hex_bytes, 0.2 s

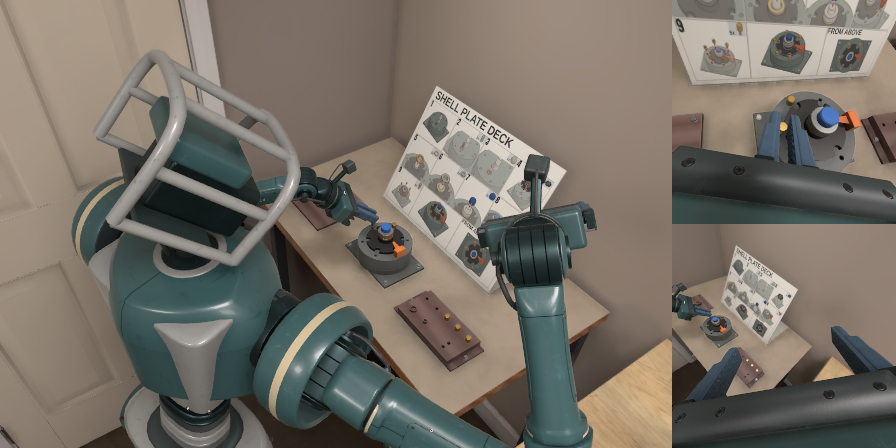R 272 533 581, 33 49 81, 91 -38 -14, 110. L 82 936 1036, 77 62 16, 21 0 -98, 11. Base. Camera 1037, 0 68 73, 100 1 0

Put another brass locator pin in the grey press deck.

8008008008008008000007F37F7807800800800FFF800800800
